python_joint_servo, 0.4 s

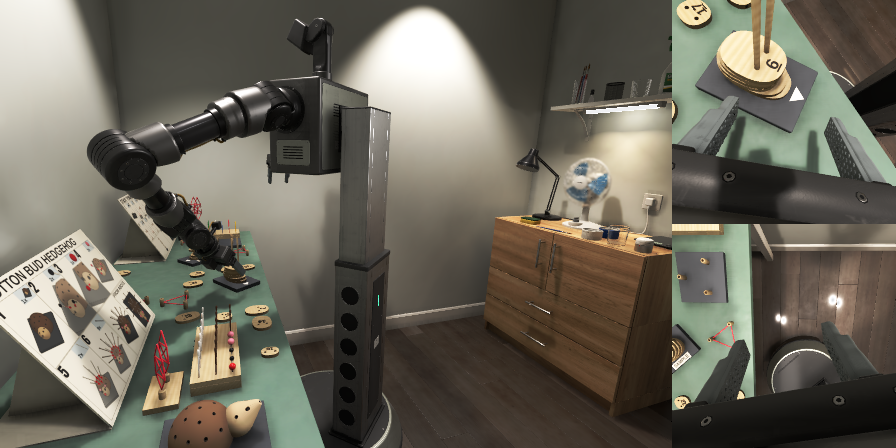R joints 115 34 -124 134 -71 -9 36, 442 -280 322, 22 -13 -97, -52 -86 0, 72. L joints 43 67 -107 119 -13 -5 -152, 257 240 81, 4 -67 -74, -100 -7 0, 86. Torso joints 877. Base. Camera -543 1042 480, 45 -87 -22, -89 -46 2
right.servo_j([2.012, 0.590, -2.163, 2.340, -1.237, -0.164, 0.634])
right.gripper.move(0.072)
left.servo_j([0.754, 1.163, -1.865, 2.072, -0.227, -0.086, -2.653])
left.gripper.move(0.086)
torso.move(0.877)
base.move(0.000, 0.000, 0.000)

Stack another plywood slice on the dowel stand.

right.servo_j([2.013, 0.588, -2.163, 2.342, -1.238, -0.165, 0.637])
left.servo_j([0.445, 1.277, -1.909, 2.169, 0.208, -0.241, -2.737])
left.gripper.move(0.083)
